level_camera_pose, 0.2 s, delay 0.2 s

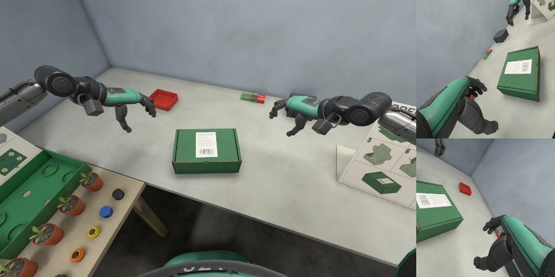R 242 389 392, -12 97 22, -51 -25 83, 63, tips 15 8 124, 24 86 126, 6 86 125, -10 41 66, -22 39 60. L -211 371 384, 6 100 7, -69 9 -72, 73, tips 15 -3 124, 21 -91 125, 4 -91 125, -13 -91 122, -28 -93 108. Base. Head -3 46. Camera 575, 0 76 64, 100 0 0
R560597348488597522449475583063t500500500i500500500m500500500r500500500l500500500 L447593346506600507431509428073t500500500i500500500m500500500r500500500l500500500 B500500500 E500500

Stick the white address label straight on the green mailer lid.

done
